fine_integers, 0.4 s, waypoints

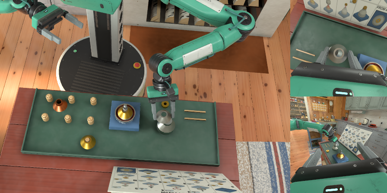R 408 39 317, 35 93 -7, 91 -32 25, 110. L 538 432 111, 50 25 -83, 34 -94 -7, 57. Base. Camera 1094 404 1233, -48 -5 -88, -22 97 7
40792,3920,31714,-14343,-12925,-15951,11000,53787,43151,11144,-28128,-4617,-8371,5740,0,0,0

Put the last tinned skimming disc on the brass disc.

40833,3853,31698,-14352,-12916,-15938,11000,53756,28527,14961,-30218,1423,-9459,4741,-20,0,1
